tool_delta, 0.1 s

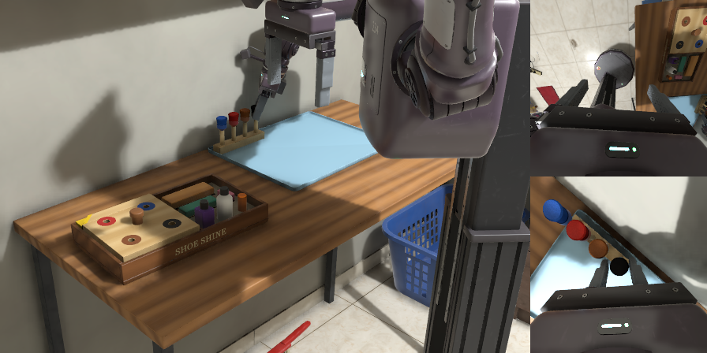R -17 649 1710, -34 94 0, 0 0 100, 37. L 51 315 940, 0 100 0, -56 0 83, 110. Base. Camera 734, 0 44 90, 100 -1 0

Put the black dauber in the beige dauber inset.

R500500500500500500495 L500500500 B500500500
